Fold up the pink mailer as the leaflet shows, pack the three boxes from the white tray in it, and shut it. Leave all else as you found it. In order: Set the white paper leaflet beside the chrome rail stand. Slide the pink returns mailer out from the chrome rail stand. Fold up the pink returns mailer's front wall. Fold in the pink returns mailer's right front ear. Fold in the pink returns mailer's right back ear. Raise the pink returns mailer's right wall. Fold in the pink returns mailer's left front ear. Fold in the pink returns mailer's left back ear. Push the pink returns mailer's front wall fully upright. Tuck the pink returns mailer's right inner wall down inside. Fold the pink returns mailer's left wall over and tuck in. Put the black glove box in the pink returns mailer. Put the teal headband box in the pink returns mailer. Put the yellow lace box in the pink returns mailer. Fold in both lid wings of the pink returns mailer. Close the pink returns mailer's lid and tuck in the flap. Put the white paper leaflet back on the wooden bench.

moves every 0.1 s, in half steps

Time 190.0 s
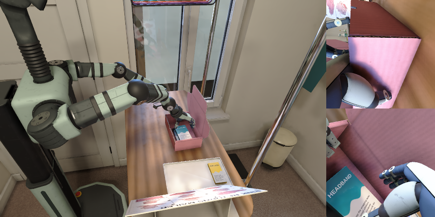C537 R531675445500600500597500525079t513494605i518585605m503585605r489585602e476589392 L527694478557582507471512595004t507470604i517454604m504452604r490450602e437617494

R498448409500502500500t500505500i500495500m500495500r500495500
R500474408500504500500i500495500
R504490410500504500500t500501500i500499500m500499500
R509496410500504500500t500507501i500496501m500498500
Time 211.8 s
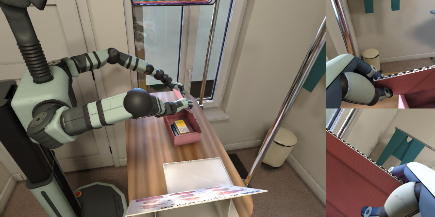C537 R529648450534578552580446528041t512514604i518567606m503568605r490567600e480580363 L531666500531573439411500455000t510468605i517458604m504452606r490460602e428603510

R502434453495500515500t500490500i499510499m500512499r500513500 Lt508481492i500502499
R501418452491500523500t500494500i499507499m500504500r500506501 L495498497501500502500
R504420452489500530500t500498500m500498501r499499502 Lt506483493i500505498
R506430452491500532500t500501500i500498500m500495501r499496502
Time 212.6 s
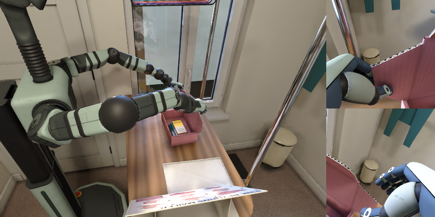C537 R538633420494586551595490528041t512514604i517566605m503569605r489567602e473570338 L531666500531573439411500455000t513466604i517456605m504453605r490460602e428603510

R554558425517506535500t500505500i500493500m500489500r500490500e521562482
R554568480517506520500i500496500m500495500r500495500
R562578526519508507500t500503500i500496500m500495500r500496500
R573586548520510504500t500503500m500496500r500498500
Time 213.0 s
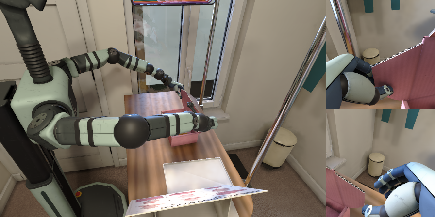C537 R552648417485577562597501523031t512517604i517560605m503561605r490560602e479584339 L531665500531573439411500455000t513466604i517456605m504453605r490460602e428603510

R559570541515508503500t500504500
R527534522i500498500m500499500
Rt501509498i500495499m500498499
Rt500501500i501500500m500500501
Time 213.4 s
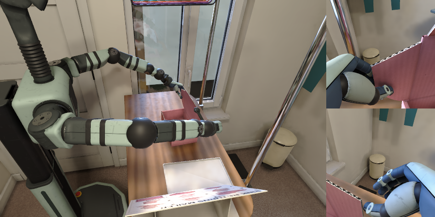C537 R558655422486573566598500521021t513523604i517556605m503557605r490559602e483595348 L531666500531573439411500455000t513466604i517455605m504453605r490460602e428602510

R494496500502500499500m500500501
R498500501 L497498500
Ri500501500
Rm500500499
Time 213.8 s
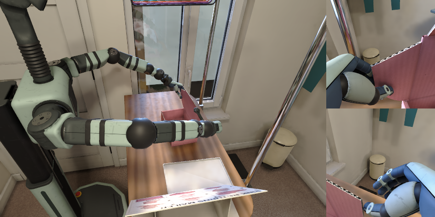C537 R558655422486573567598500521025t512521604i518558605m503558606r490559602e483595348 L531666500531573439411500455000t513466604i517455605m504453605r490460602e428602510

hold
R494496500
R493496501 L494496500
Lt504485494i500507497m499509495
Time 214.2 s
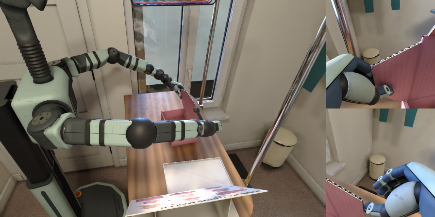C537 R558655422486573567598500521025t512521604i518558605m503558605r490559602e483595348 L531665500531573439411500455000t513466604i517455605m504453605r490460602e427602510

L496496501
Rt501500500
hold
R493498498500502500500 Lt505481492i499508497m502510495
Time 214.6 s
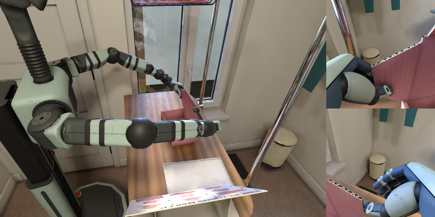C537 R557655422486573567598500521025t512521604i518558605m503558605r490559602e483595348 L531665500531573439411500455000t513466604i518456605m502454605r490460602e427602510

R477498491500510500500 Lt506473486i499513494m502512493
R461500489500516500500t500502500i500499500m500499500r500498500 Lt506472485
R467514505500512500500t500501500r500496500 Lt505472485i497514493m501513493
R483532526t500508499i500497500m500498500r500497500
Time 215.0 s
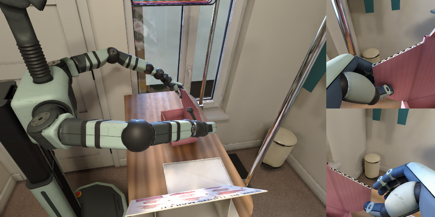C537 R552657422491573568599500513023t513522604i518557605m503557605r490556602e481592343 L531665500531573439411500455000t513466604i521457604m501454605r490460602e427602510

R491542539t500501500i500500501m500499500r500499500
R494540539t500503500i500497500m500496500r500498500 Lt507471484m504512493
R492524525t500503500i500495500m500496500r500495500
Ri500494499m500496500
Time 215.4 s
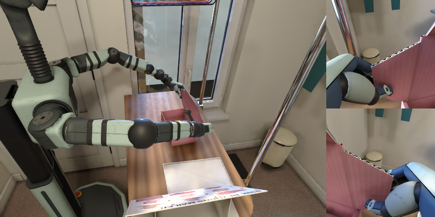C537 R551664429491573568599501513016t513526604i518554605m503554605r490554602e483597349 L531665500531573439411500455000t512466604i520457605m501455605r490460602e427602510

R496496498t500504500i500495500m500496500r500495500
Rt500503500i500495500m500496500r500495500
Rt500503500m500496500r500495500 Li497514493m504513492
Rt500503500i500495500m500496500r500495500
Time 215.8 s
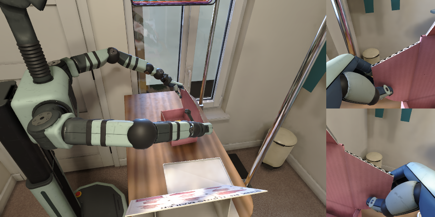C537 R551664429491573568599500513006t513530604i518548605m503549605r490547602e483597349 L531665500531573439411500455000t512466604i517457605m501455605r490460602e427602510

Rt500503500i500495500m500496500r500495500
Rt500504500i500495500m500495500r500496500 Li500513494
Ri500496500m500495500
Rt500506498i499496498m500499499r500496500
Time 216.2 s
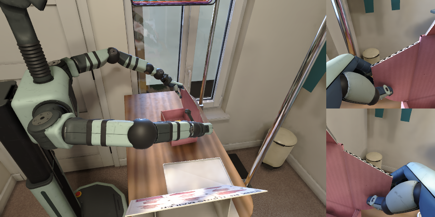C537 R551664429491573568599500513001t513531605i518544606m503545606r489543603e483597349 L531665500531573439411500455000t512466604i519457605m501455605r490460602e427602510

Rt502518492i499490495m500496497 Li497515492m504514491
Rt504528485i498485491m501494495
Rt504528485i499484492m501492496r500499499
Rt503524488i498485493r500498499
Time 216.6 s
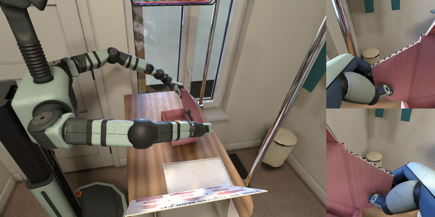C537 R551664429491573568599500513000t513535603i518544605m504546605r489541603e483597349 L531665500531573439411500455000t513466604i518457605m502455604r490460602e427602510

Rt502518492i498487495m500493497 Lt506471484i498514493m502513492
hold
Ri499487494
R494498500500504500500 L495498497500496500500
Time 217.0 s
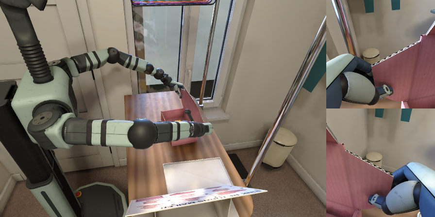C537 R551664429491573568599500512000t512534604i516543605m504546605r489540603e483597349 L531665500531573439411500455000t513465604i519457605m504455605r490460602e427602510

R489498499500522503500 L488498492497478503500
R482498500499540508500 L478498487494458508500e486482515
R476500502501548510500t504521490i502487494e500492513 L470498481492448509500e485478513
R472500508501550510500t505524488i502485493m500493496e504496526 L468500478494448508500
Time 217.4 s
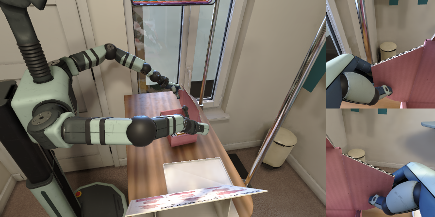C537 R549664429505573568599505488000t511534604i516543605m504546605r488541603e483594349 L528665499543573446425495434000t512465604i519457605m504453605r490460602e424598514

R474500512504546510500t505526486i501484492m500491495e505500533 L472500474494452505500
R476500515505540509500t506526486m500488494 L481498472490456504500t508473485i498515492
R479502518505538509500t507524487 L487500469490456504500
R477502522505538509500i499483491m502486493 L490500467490456504500
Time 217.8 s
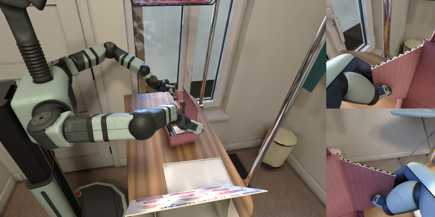C537 R545664430524572566588512455000t509536603i516543605m501548606r489539602e484594355 L523665495558572462457488411000t512465604i516455605m504454604r490460602e425595512

R478502524507538508500 L491500465490456504500t509473486i500514494
R480504523507540508500 L493502467489456502500
R478504524510544505500t508524487i498485492 L494504466487454498500m500512494
R477504528514548504500 L496506461486452493500
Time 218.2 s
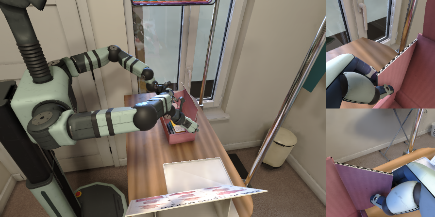C537 R542664433540569560570519431000t511536603i519543605m505549606r489539602e484596367 L522666491569569479489481402000t515465604i515454605m506454605r490460602e432597503

R478506535517548501500 L499506459485450492500
R479506534516546500500 L502506459485454492500t504472485i501514494m497511495
R484504522510530499500t506524487i498481491 L501504470489472494500
L499502480493490498500
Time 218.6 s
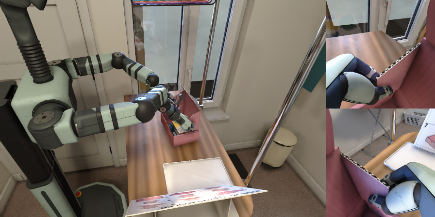C537 R540665437556564553549525417000t513535603i518545606m505547605r489539602e481600382 L523666486576564495515475404000t512465604i514454605m503453605r490460602e440601491

Li503515493m501515492
hold
hold
R487506509509514495500 L493510485495504491500t507473486m503517491
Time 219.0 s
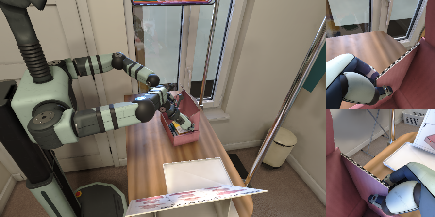C537 R540665437557564552548526416000t513534603i517545606m505547605r489539602e481601382 L522666486577564496515476404000t512465604i514454605m501452605r490460602e441602490

R479514510516526488500 L487518479496508483500
R477522507520514483500e495520515 L484524482495512476500
R477528501520494480500 L483530486492516472500t504474486i502516493m500516491
R478538496519484479500 L481536484494520471500
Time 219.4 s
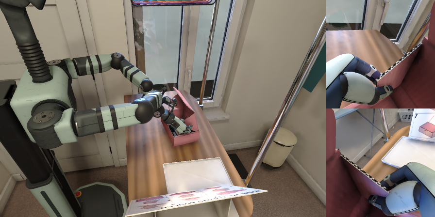C537 R537669437569548555546530416000t513534603i517545606m505547605r489539602e481604384 L519670485586549490504474404000t514465604i518454605m506451606r490460602e438605496

R479542494519482479500 L483540483496520474500
R486534499 L491528484497514484500t502475487i496519491m497516491
R491522505506492500500 L498516483495510494500
hold
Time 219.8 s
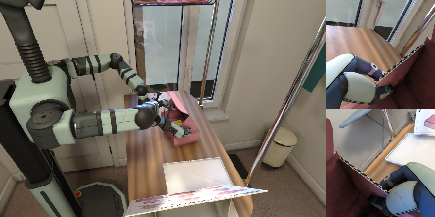C537 R535672436570537561554529421000t513534603i517545606m505548605r489539602e482607380 L517674485591540486496475403000t515464604i519453606m509450606r490460602e435607501

hold
R497512505501492507500t505520492i499486494m499489495 L504506489i498518491
R498510501499486508500t502507498i500495499m499496499 L505504496
R498510501498484510500t500499500i501500500m500501500 L504504499496510501500
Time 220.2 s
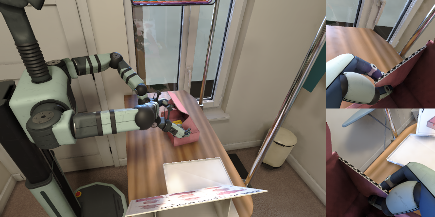C537 R535672435567538563557528422002t513533604i515546606m505549606r489539602e482606379 L517674486591540485495474403000t514464604i518454605m509451605r490460602e434606501

R500508500497484508500i503500500r500501500 L504504502
R502504499495486507500t499499500i501502500m501500499r500502500 L504504502497508503500
R500500497497486505500i500501499m500501500 L500504503
R500498497495488504500t500498500i499503499m500503500r500504500 L498504501497506503500t505475487i499517493m496517491
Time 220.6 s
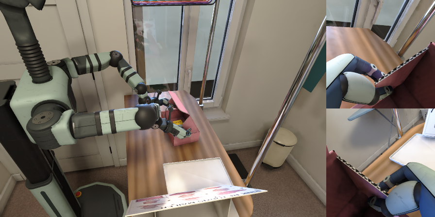C537 R535672435561542567562527426005t513531604i517547607m505550606r489541602e483602375 L518673487590540483493475404000t513465604i518454605m508451605r490460602e434604503

R499498496495488504500t500500499i500503500m500501500r500501500 L498504501497506503500
R488496492t500498499i499505497m500503500r500504500 L497506500497506503500
R471494485t500493500i500512497m499506500r500507500 L496510498t507473486i501514493
R459492480t500487501i500515496m499509500r500516501
